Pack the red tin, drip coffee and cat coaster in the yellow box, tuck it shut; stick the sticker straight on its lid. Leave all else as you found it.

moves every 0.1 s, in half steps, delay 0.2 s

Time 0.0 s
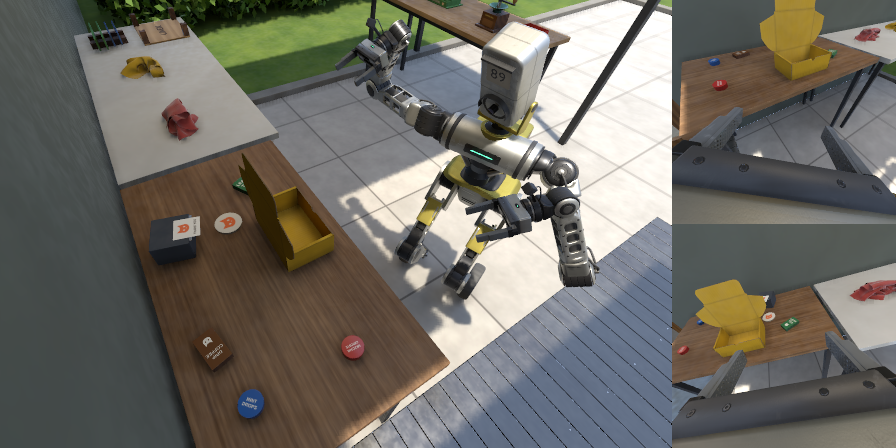C550 R508633518421542455451500587110e545673577 L591674396409541500509521597110e678712382

hold
R500496500 L500496500
R500488500e500488500 L500488500e500488500
R500474500e502474502 L500474500e502474502
R500462500e504462502 L500462500e502462502
R500454500e496454498 L500454500e498454498
R500448500e488450492 L500448500e494450494
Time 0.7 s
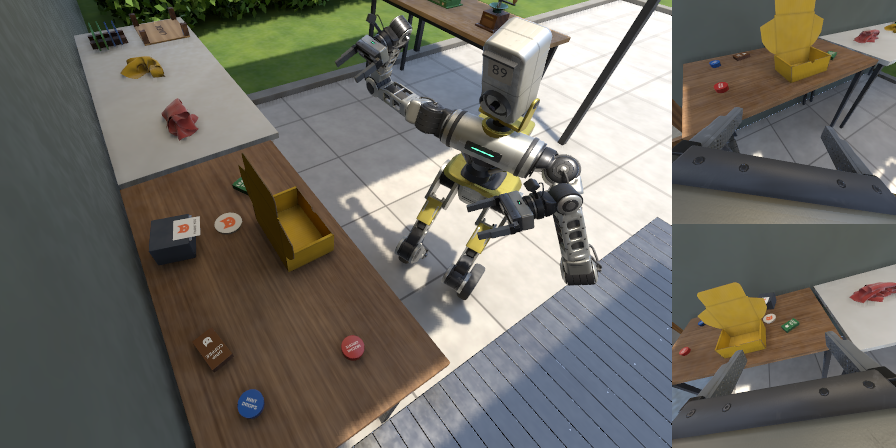C550 R508629518421542455451500587110e545670577 L591670396409541500509521597110e678709382

R500450500e492452496 L500452500e496452496
R500456500e500458500 L500456500e498458500
R500456500e500456500 L500456500e500456500
R500456500e500456500 L500456500e500456500
R500458500e500458500 L500458500e500458500
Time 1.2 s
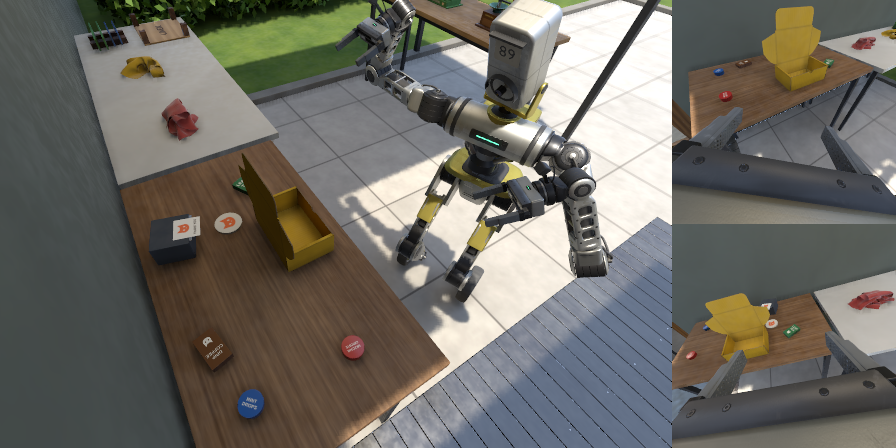C550 R508616518421542455451500587110e543657576 L591657396409541500509521597110e678697381

R500458500e500458500 L500460500e500458500
R500460500e500460500 L500460500e500458500
R500462500e502460500 L500460500e502460500
R500460500e502460502 L500460500e500460502
R500458500e502458502 L500460500e500460502
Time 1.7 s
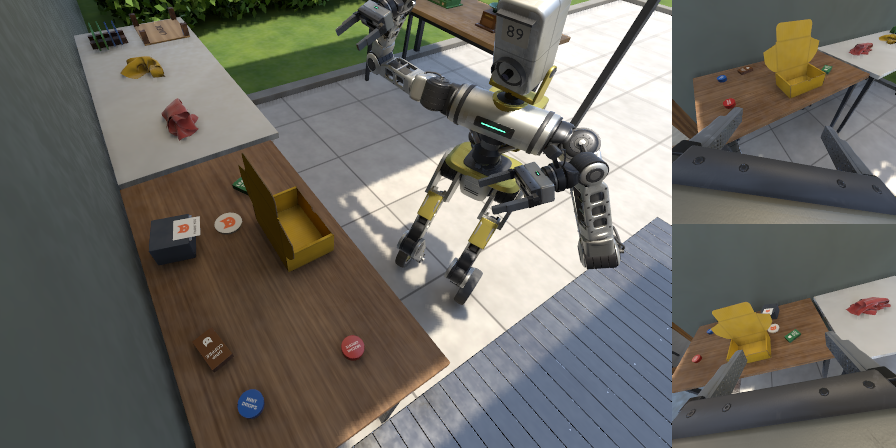C550 R508605518421542455451500587110e543646576 L591646396409541500509521597110e677685381

R500458500e500458500 L500458500e500458500
R500462500e504462502 L500462500e502462502
R500472500e514470508 L500472500e508470508
R500486500e512484508 L500486500e506484506
Le502494502
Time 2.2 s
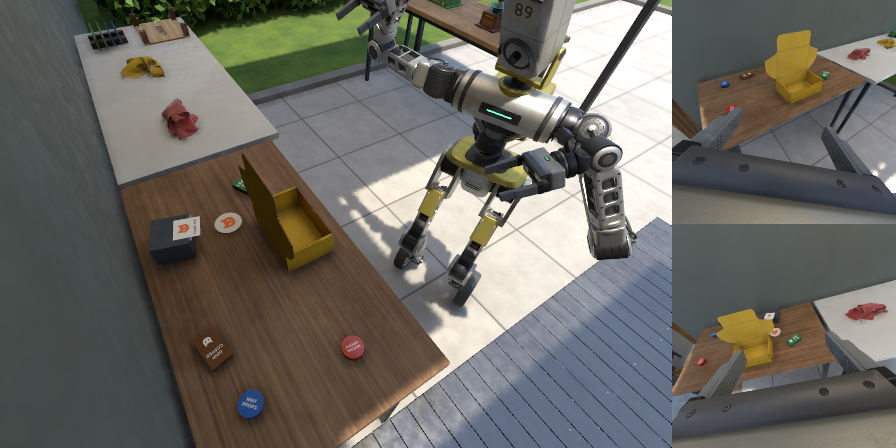C550 R508594518421542455451500587110e543635576 L591636396409541500509521597110e678674381

hold
hold
hold
R502524498504502490500e516498510 L514514486504492494474
R504552494511502480500e535494521 L531532471508484490500
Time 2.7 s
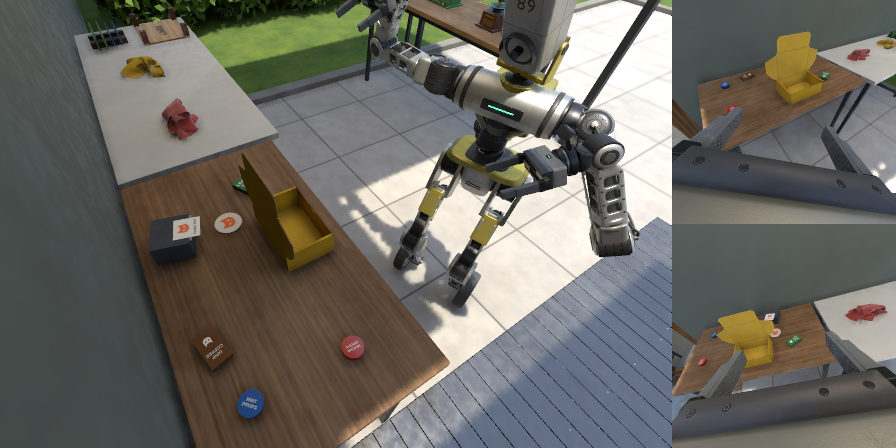C550 R508593518421542455451500587110e545633578 L591635396409541500509521597110e679672382

R508574492515502472500e549488527 L547546459512478484500
R510582492517504468500e545484523 L553554451515474482500
R510588492517504466500e544476517 L555558450515470480500
R510588490517504466500e534476513 L558558448515470480500
R510588492519504467500 L559558450515470478500
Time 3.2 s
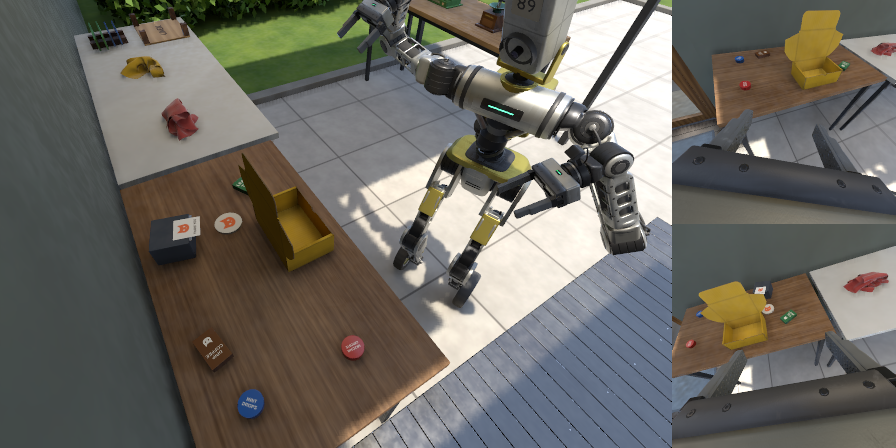C550 R509610516431563463453500588110e554631582 L601645386415552489494511599084e689674386

R510584492517504466500 L559558450515470478500
R508572494515502470500 L557558452515470480500
R508556496513502478500 L559556454515472480500
R506532496506500488500 L561554462515472478500e531502521
R502510498502500496500 L561550472515470478500
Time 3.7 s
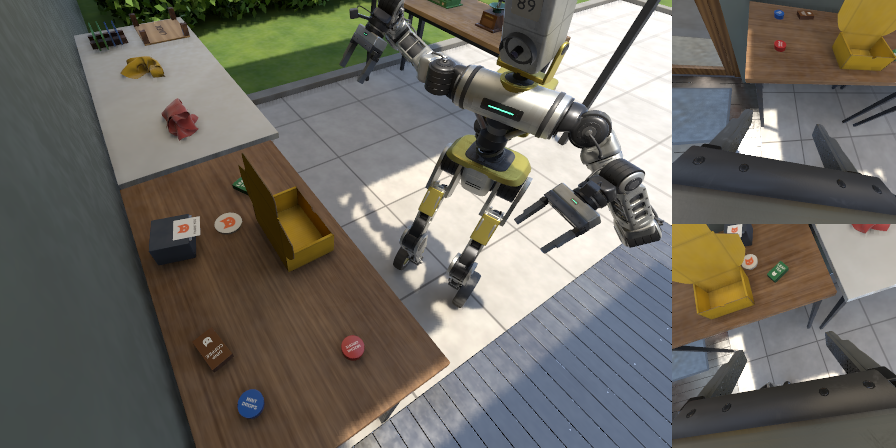C550 R512631514452584476456500590110e558626584 L616661373431568476468501595084e703674393

L561548482515470480500
L560546490515470480500
L562544500515472480500e541480519
L562542508515472478500e556460518
L564540516515470478500e550458517
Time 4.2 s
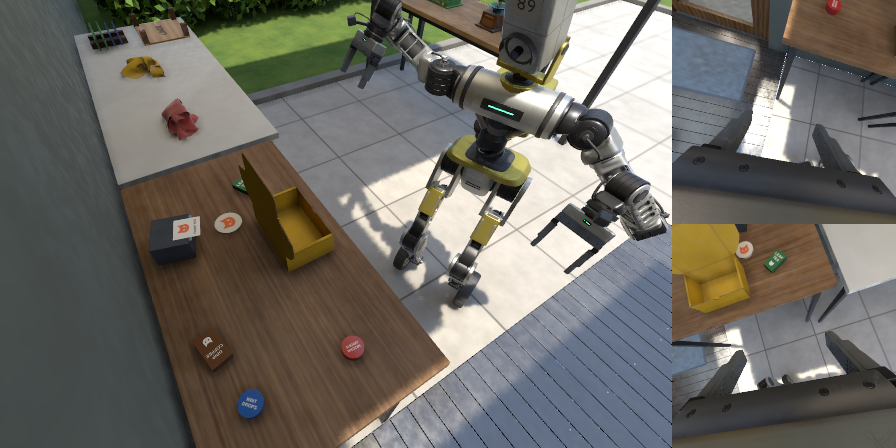C550 R512634514455586478456500590110e558625584 L634675368455584471442497581084e714673400

L561536522515470480500e541468521
L555530524513476482500e535472519
L545524521510480486500e528474515
L526514513506488492500e516484508
hold
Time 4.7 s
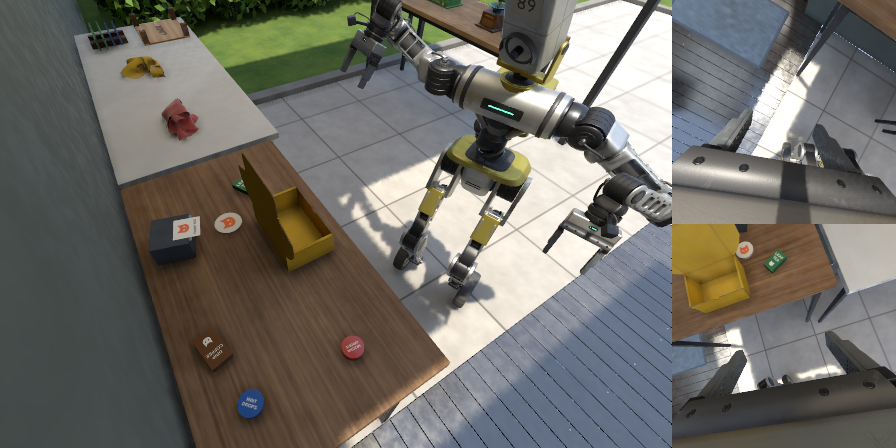C550 R512634514455586478456500590110e558625584 L649683372475593473425499566084e723666404

hold
hold
B501500498
B504500490
B508500479
B513500468
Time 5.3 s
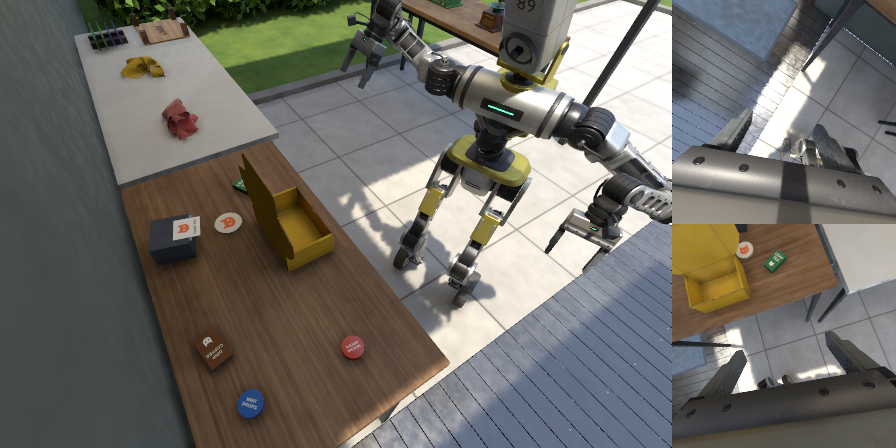C550 R512634515455586478457500590110e558625584 L650684373478594474423500563084e724664404

R500500500 L498500500 B517499457
R500500502 B521499448
L498500500 B524499440
L498500500 B527498433
B529498427
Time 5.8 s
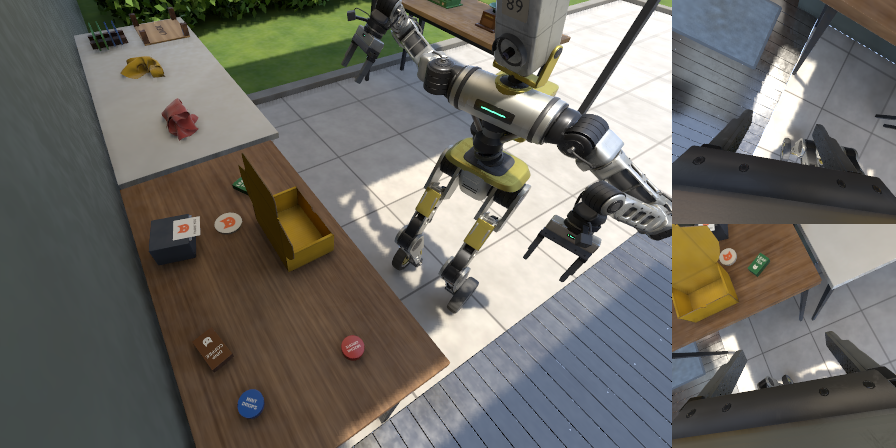C550 R512634525452586484469500595110e566625588 L630684367475594477431500573084e709664389

B531498423
B531498421
B532497420
B531497420
B531498422
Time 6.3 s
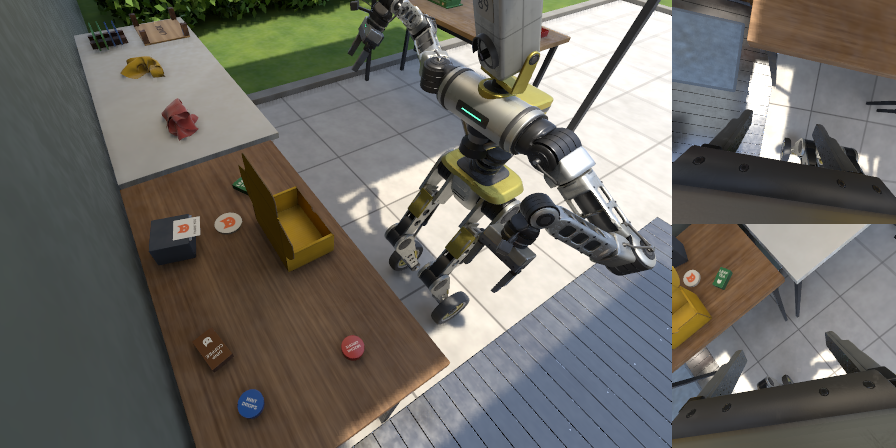C550 R514634546450586498495500600110e584625592 L586685362470594484453500589084e667663362

B529498426
L500500500 B527498432
B524499439
B521499447
B517499457
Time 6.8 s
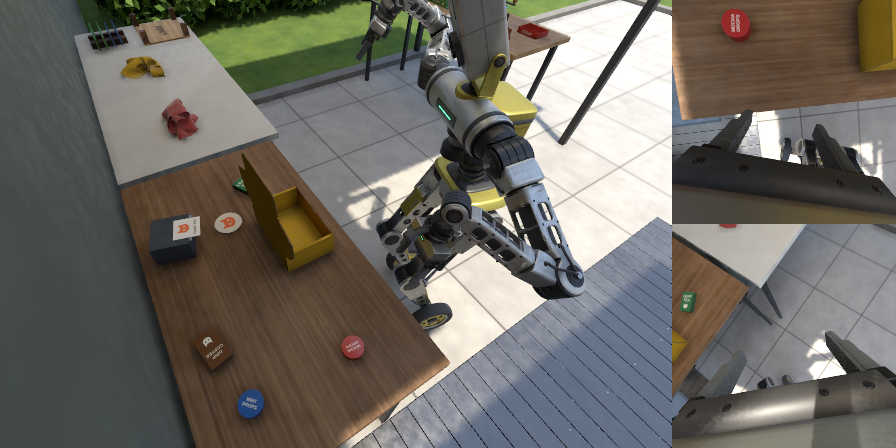C550 R524634568451586513525500597110e606625591 L537685371466594494482500598084e611663346

B513499467
R500500500 L502498500 B509500477
L502500498 B505500488
R498500498 L502500498 B506500502
B515501518
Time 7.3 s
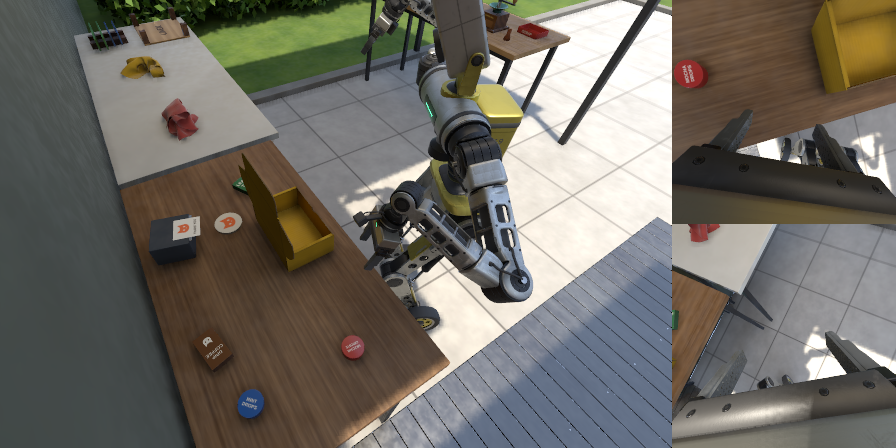C550 R530634577453586519538500593110e613625589 L518684379466594498495500600084e592663345

B530501534
L498504498 B545502548
R494502498 B555503557
R496500498 B558503562
L500500498 B557503562
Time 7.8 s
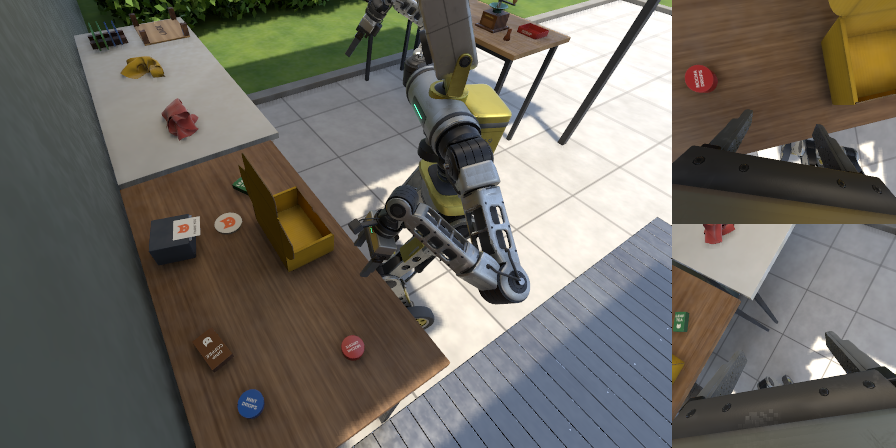C550 R510634570452586515530500595110e591625589 L515684372466594496487500599084e591664345

B551503556
B541502545
B527501530
L502498502 B512500514
R506500504 L500498502
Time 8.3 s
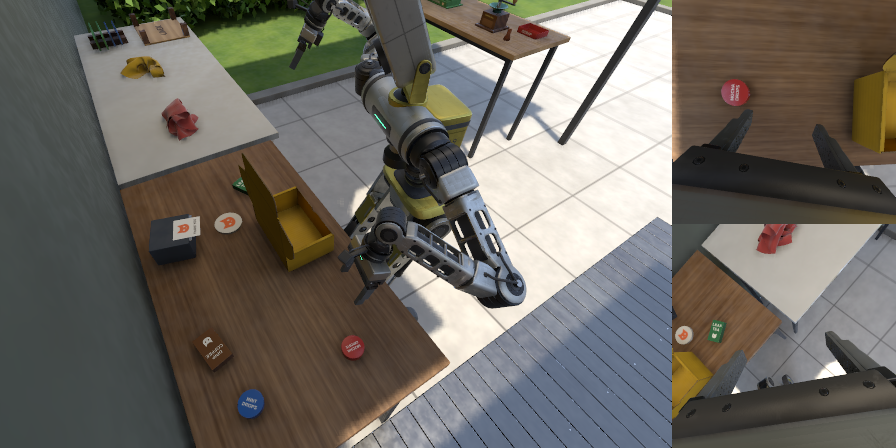C550 R462634545450587505509500600110e537625582 L508685353468594489466500594084e589664343

hold
hold
hold
hold
hold
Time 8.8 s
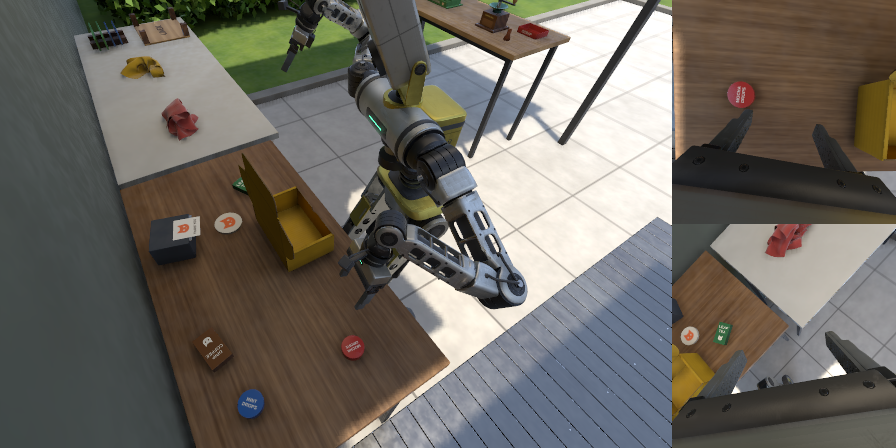C550 R458634542450586504507500600110e532625580 L508684351468594488464500593084e589664342

L504504486
L511510468500500498500
L517518448502500494500
L522524435502500494500
L524526429502500494500
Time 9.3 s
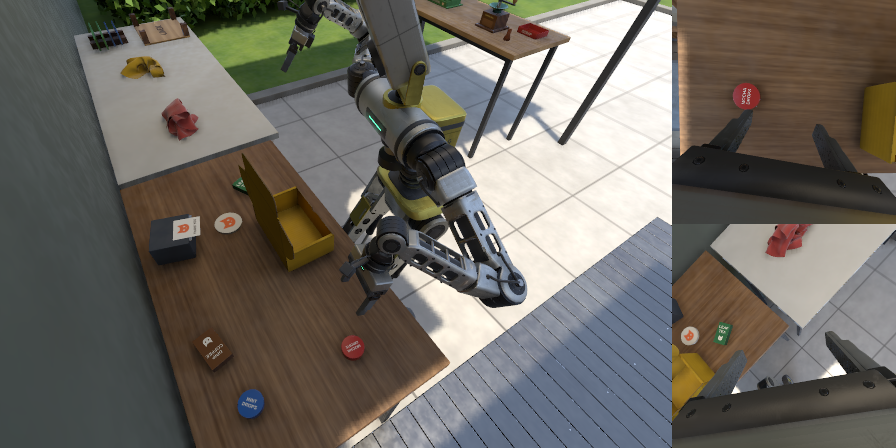C550 R458634542450586503507500600110e532625580 L510686347469594488464500593084e590665344

L524524431502498494500
L520518445
L513512460500500496500
L507506480
hold
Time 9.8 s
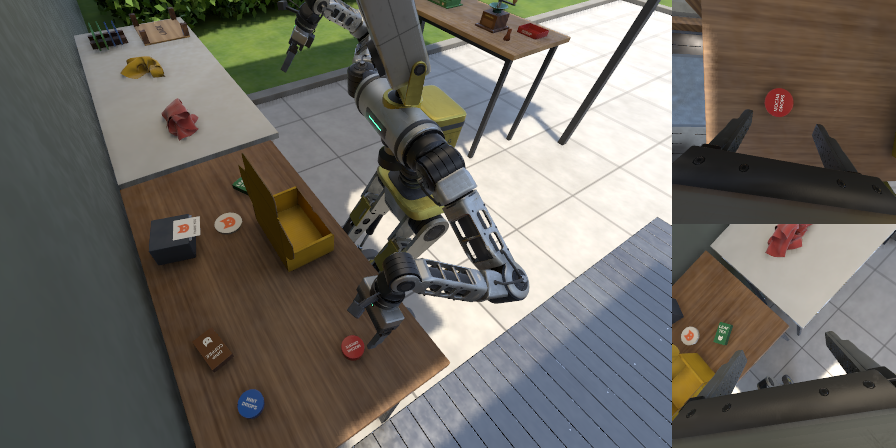C550 R458634542450586503507500600110e532625580 L515692330473596490464499593084e595668348

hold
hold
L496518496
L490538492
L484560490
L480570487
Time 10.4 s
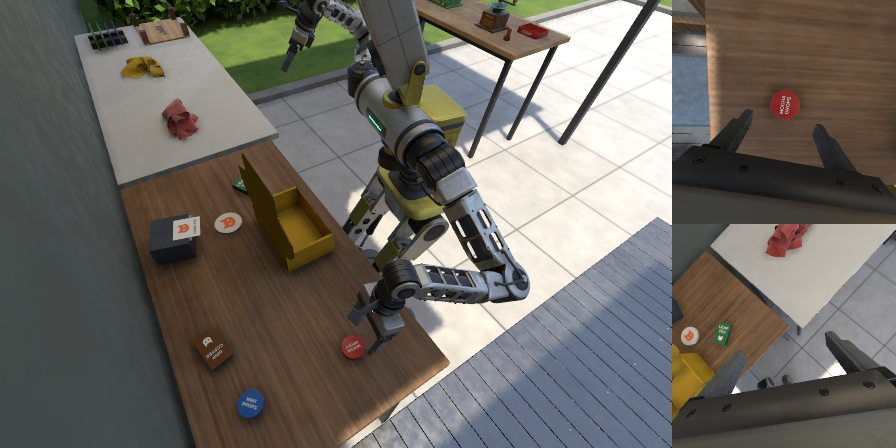C550 R458634542450586503507500600110e532625580 L515695328474596490464500593084e595668348

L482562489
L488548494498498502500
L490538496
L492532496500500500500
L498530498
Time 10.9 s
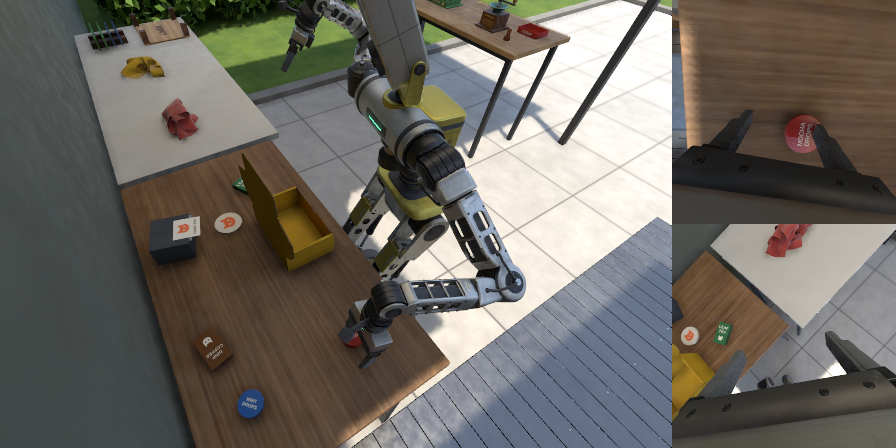C550 R458634542450586503507500600110e532625580 L511710326474596489463500593084e594670349

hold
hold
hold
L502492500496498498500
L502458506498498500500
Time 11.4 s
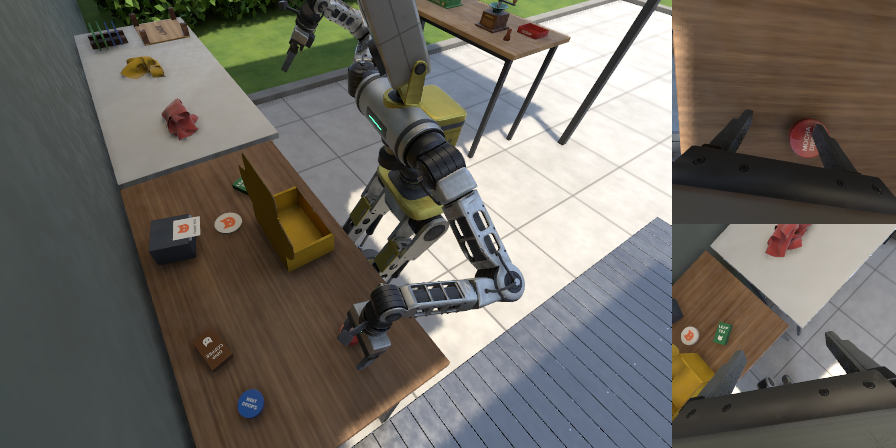C550 R458634543450586503507500600110e532625580 L510710325472596492464497593084e593671349

L505434526496500500500
L515438550496500496500
L516466556496500496500
L513490546496500496500
L507500526
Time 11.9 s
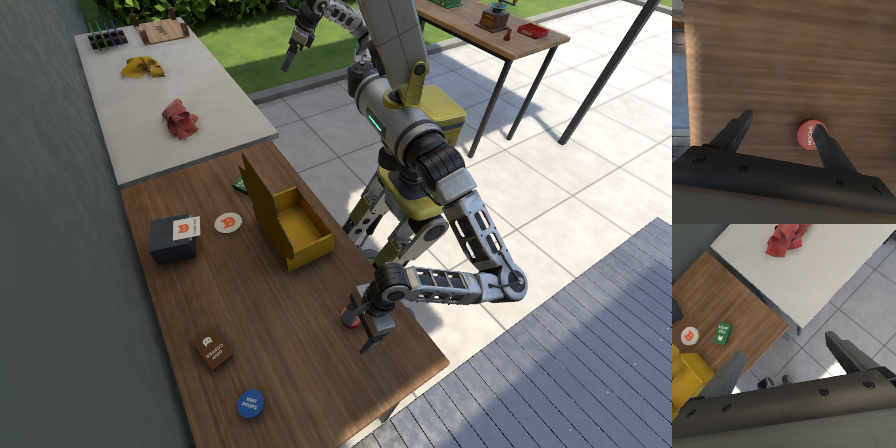C550 R458634542450586503507500600110e532625580 L512699333473596490463499593084e594669348

hold
hold
L500500500
L500500504502502500500
L501500522502510496500
L505502540502520492500
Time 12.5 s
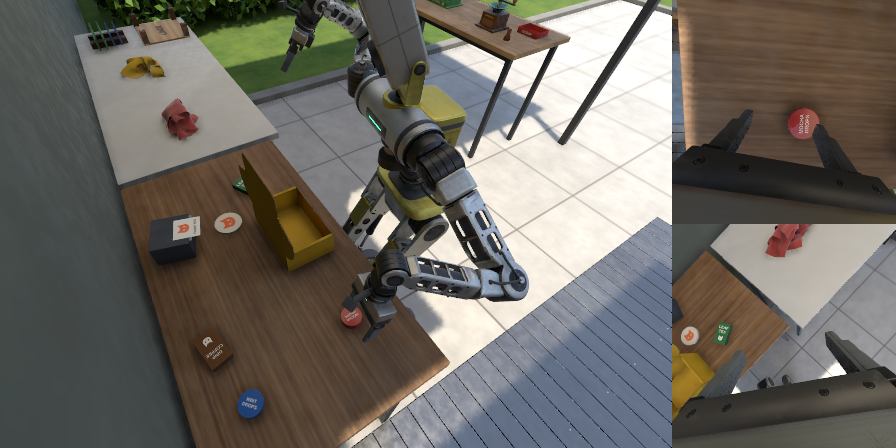C550 R458634542450586503507500600110e532625580 L513698337474596489463501593084e595669349

L507502548504524492500
L507502546504522492500
L503502530502514494500
hold
hold
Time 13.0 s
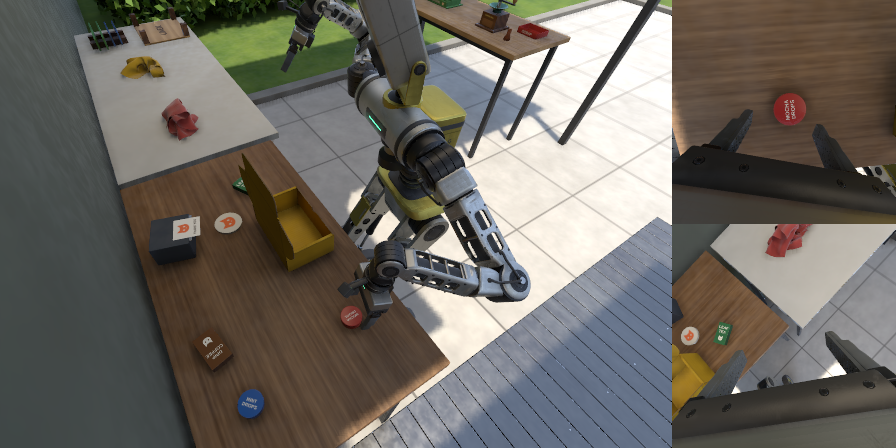C550 R458634542450586504507500600110e532625580 L514699348479598496479500598084e594667347

hold
L494520502
L486542504
L484552504
L486550502
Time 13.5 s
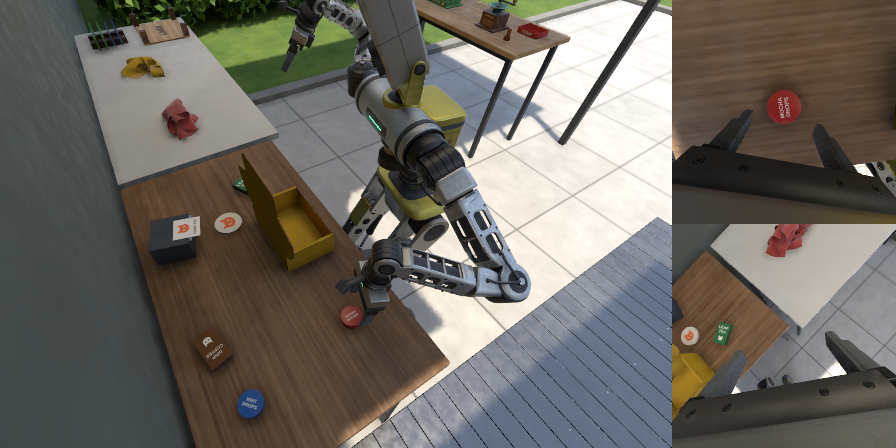C550 R458634542450586503507500600110e532625580 L514702348480598496480500598084e594667347

L488544502
L490536500
L494520500
L498508500
hold
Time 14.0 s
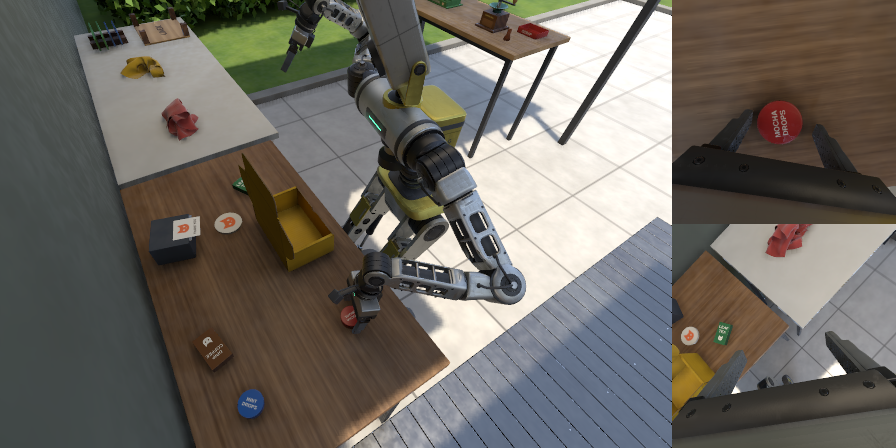C550 R458634542450586503507500600110e532625580 L510713349480598496480500598084e593669347

hold
L502498492
L502498486500500500466
hold
hold
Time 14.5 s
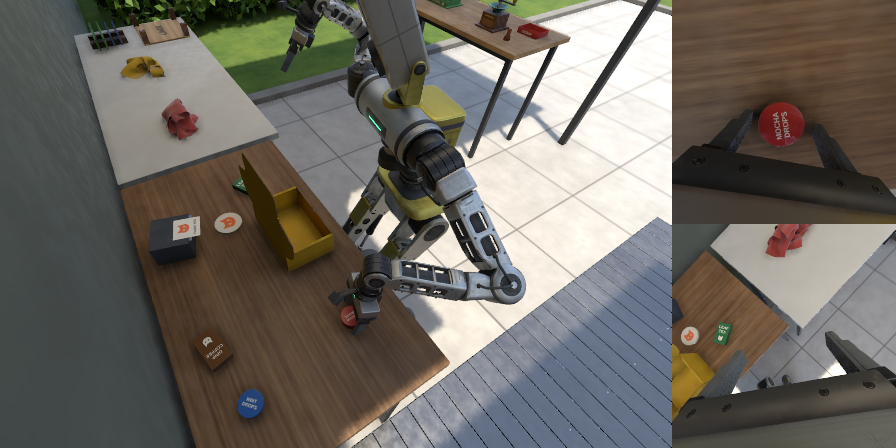C550 R458634542450586503507500600110e532625580 L510713348480598496480500598082e593669348

hold
L502496500
L508478500
L510454504500502500500
L503430522500510500500
L493418544500520500500
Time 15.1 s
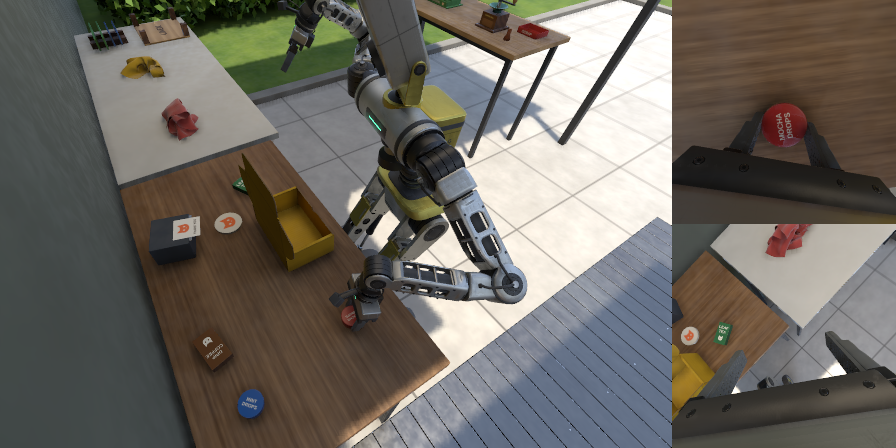C550 R458634542450586504507500600110e532625580 L511712347480598496480500598057e594669347

L476430565500530500500
L462448577500534500500
L462464571500532500500e433442450
L468474561502526500500e435478472
L468478557502524500500
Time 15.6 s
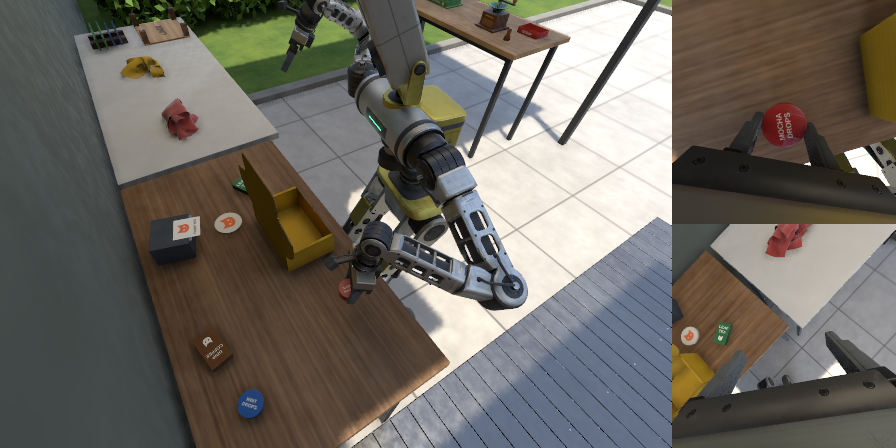C550 R458634542450586504507500600110e532625580 L507694360479598500500500600057e585659338

L460474567502530502500
L452472579500536500500e382544507
L444478586500538500500e370520508
L437486588500536500500e374498510
L433496588502534500500e381486519
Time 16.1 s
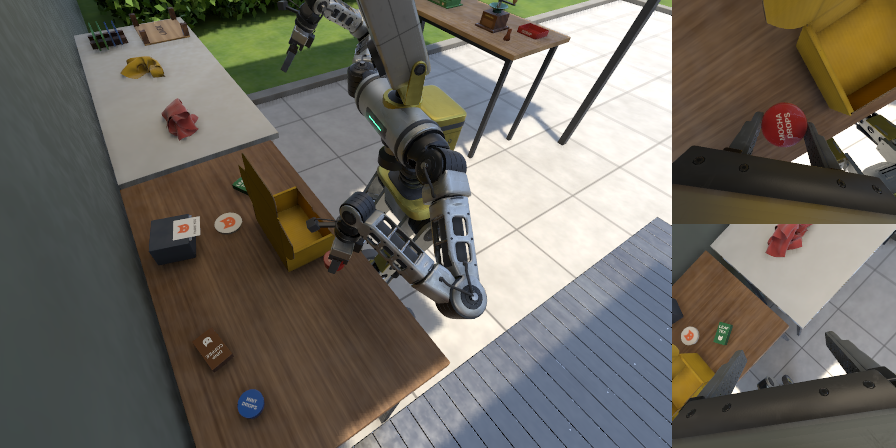C550 R458634542450586504507500600110e532625580 L498687378480598506527500596057e561664336

L433504588502534502500e393478523
L435508590500534502500e397470527
L437506592500534502500e401478539
L439504592502534500500
L441502594502534500500
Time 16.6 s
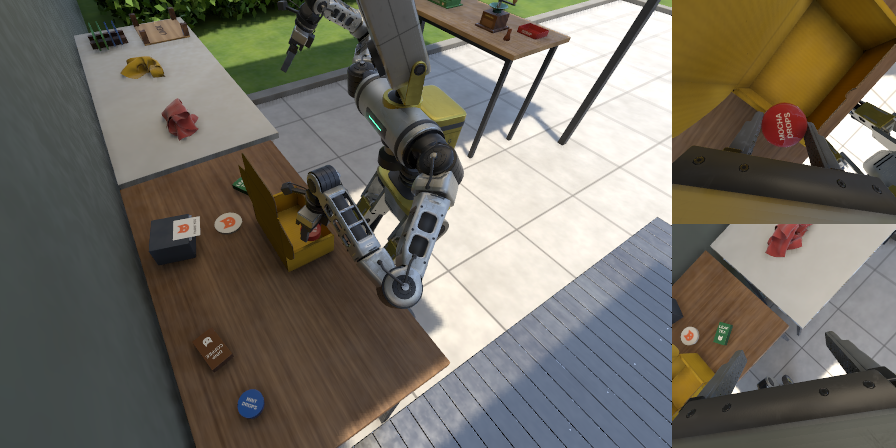C550 R458634542450586504507500600110e532625580 L481687401483598511556500583057e530660341

L443500594502534502500
L447500595502534502500
L456500579500530502500
L466500559500522502500
L481500531502512500500
